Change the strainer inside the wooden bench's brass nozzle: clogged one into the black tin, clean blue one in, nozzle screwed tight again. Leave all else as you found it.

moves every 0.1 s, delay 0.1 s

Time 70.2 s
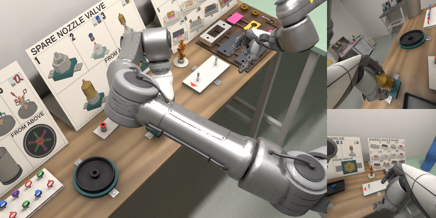C551 R557712464454588492483499598039t512513634i516588635m506547580r489543571e652649492 L498743434500600500472500596045t514480634i526418635m507418635r489456571e486664383

L499499499501443500500
L499499499501442500500e486505466
L500499498501442500500
L500498499501443500500
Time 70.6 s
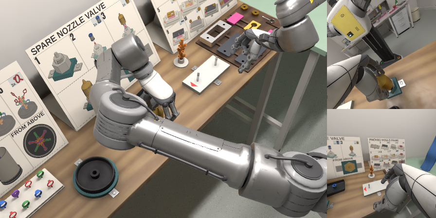C551 R557712464454588492483499598039t512513634i516588635m506547580r489543571e652649492 L497743434499600500411500545045t514480634i526418635m507418635r489456571e480668371

L500498499501443499500
L501499499501443499500
L501499499501442500500
L501498499502442500500e500485454
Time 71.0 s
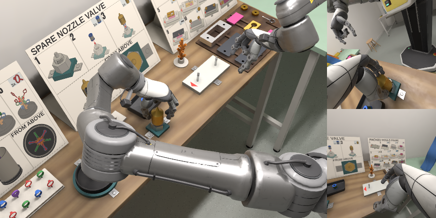C551 R557712464454588492483499598039t512513634i516588635m506547580r489543571e652649492 L498743434499600499406499467045t514480634i526418635m507418635r489456571e476667351

L501497499502444500500
L501498498502448500500
L501498499502453500500
L501498500502467500500
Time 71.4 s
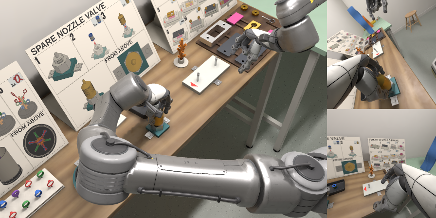C551 R557712464454588492483499598039t512513634i516588635m506547580r489543571e653649492 L497743434499600499455499410045t514480634i526418635m507418635r489456571e477659336

L502497500501485500500
hold
hold
hold
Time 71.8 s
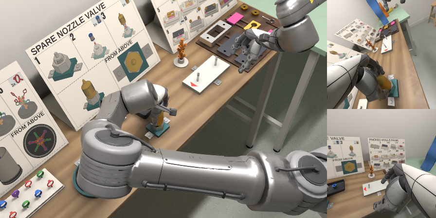C551 R557713464454588492483499598039t512513634i516588635m506547580r489543571e652649492 L497743434500600500475500403045t514480634i526418635m507418635r489456571e479652335

hold
Lt500497500i500502500m500502500
Lt501495500i500504500m500504500
L501499500t501495500i500504500m500504500
Lt501495500i500504500m500504500
